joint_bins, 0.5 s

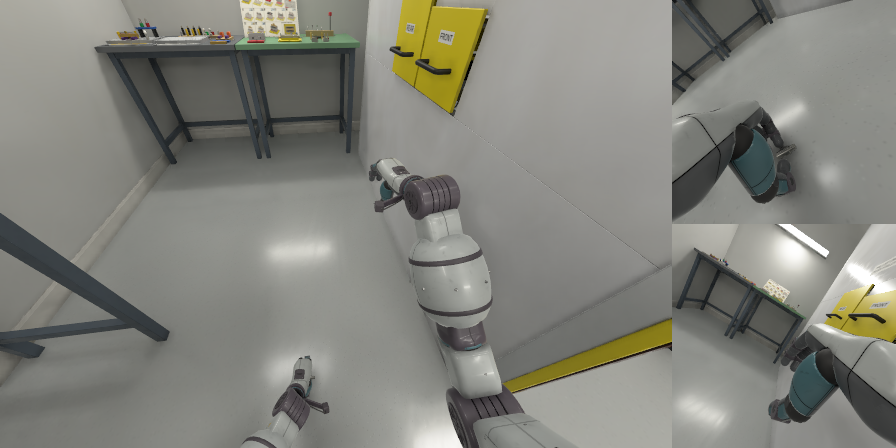R joints 61 11 -3 119 9 -67 8, 859 -207 642, 51 7 -86, 86 2 51, 67, tips 22 14 153, 30 101 155, 6 102 155. L joints 32 11 -29 78 -25 -32 48, 519 80 -1, 0 -1 -100, -100 4 0, 12, tips 24 -35 133, 26 -81 135, 8 -54 93. Torso joints 129. Base. Head -7 45. Camera 313 -10 1058, 70 -9 -71, -12 -99 0

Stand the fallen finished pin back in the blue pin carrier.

128 128 128 128 128 128 128 144 128 128 128 128 128 128 128 128 128 128 128 128 128 128 128 128 6 128 125 129 129 136 128 128 128 128 128 128 128 128 128 128
